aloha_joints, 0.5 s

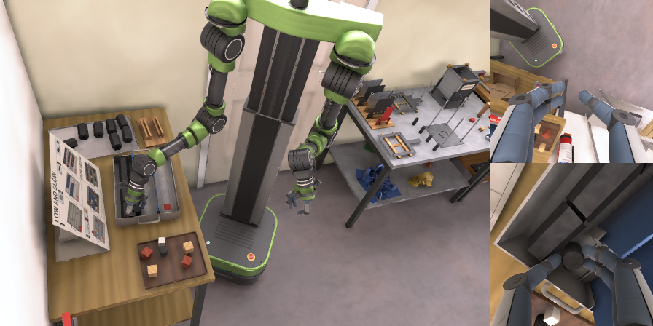R joints 30 -5 89 18 -48 152, 446 -408 45, 0 0 -100, -99 17 0, 31, tips 0 -23 145, 12 24 146, -12 25 147. L joints -14 -21 140 -36 -97 -128, 340 222 262, 0 0 -100, 64 77 0, 21, tips 0 20 146, 12 -18 146, -12 -19 147. Torso joints 815. Base. Camera 1253 71 1484, -65 -6 -76, -27 95 16
[-0.243, -0.365, 2.442, -0.622, -1.694, -2.226, 0.17, 0.000, 0.020, 0.146, 0.012, -0.018, 0.146, -0.012, -0.019, 0.147, 0.531, -0.081, 1.555, 0.307, -0.834, 2.645, 0.24, 0.000, -0.023, 0.145, 0.012, 0.024, 0.146, -0.012, 0.025, 0.147, 0.815, 0.000, 0.000, 0.000]

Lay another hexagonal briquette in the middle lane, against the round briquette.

[-0.243, -0.365, 2.442, -0.622, -1.694, -2.226, 0.16, 0.000, 0.020, 0.146, 0.012, -0.019, 0.146, -0.012, -0.019, 0.147, 0.533, -0.098, 1.701, 0.278, -0.958, 2.691, 0.27, 0.000, -0.025, 0.145, 0.012, 0.024, 0.146, -0.012, 0.026, 0.146, 0.815, 0.000, 0.000, 0.000]
